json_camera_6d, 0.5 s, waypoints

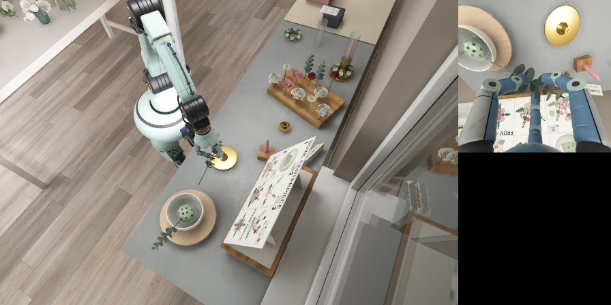R -64 1 1110, 18 56 81, 91 -40 7, 29, tips 0 -22 146, 20 10 145, -20 14 146. Base. Camera 1236, -7 -50 -87
{"arm": {"position": [-0.064, 0.001, 1.110], "rotation": [-0.364, -0.727, 0.582, 0.914, -0.399, 0.074], "gripper": 0.029, "thumb": [0.000, -0.022, 0.146], "index": [0.020, 0.010, 0.145], "middle": [-0.020, 0.014, 0.146]}, "base": [0.000, 0.000, 0.000]}

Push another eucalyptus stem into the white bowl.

{"arm": {"position": [-0.127, 0.059, 1.112], "rotation": [-0.412, -0.696, 0.589, 0.900, -0.412, 0.143], "gripper": 0.014, "thumb": [0.000, -0.013, 0.143], "index": [0.010, 0.007, 0.141], "middle": [-0.008, 0.005, 0.140]}, "base": [0.000, 0.000, 0.000]}
